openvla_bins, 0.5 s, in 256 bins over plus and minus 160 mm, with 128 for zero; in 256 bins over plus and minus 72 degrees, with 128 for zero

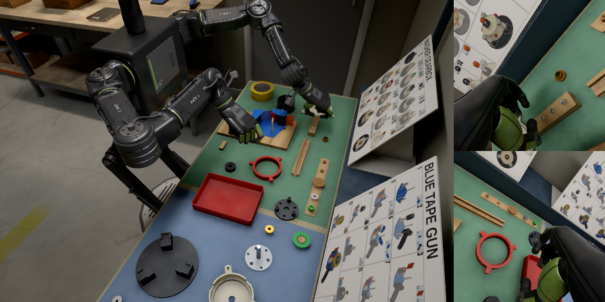R 59 -33 950, 7 71 70, 83 35 -43, 27, tips 16 18 107, 16 76 108, 6 43 74, -10 40 66, -21 39 59. L 356 -135 1167, 18 50 85, -91 -24 34, 10, tips 18 -29 107, 18 -65 108, 6 -43 74, -10 -40 66, -21 -39 60. Base. Camera 799, -7 -71 -70

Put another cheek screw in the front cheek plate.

128 128 128 128 128 128 70 128 128 128 128 128 128 128 128 128 128 128 128 128 128 128 127 141 144 128 128 128 27 128 128 128 128 128 128 128 128 128 128 128 128 128 128 128 128 128 128
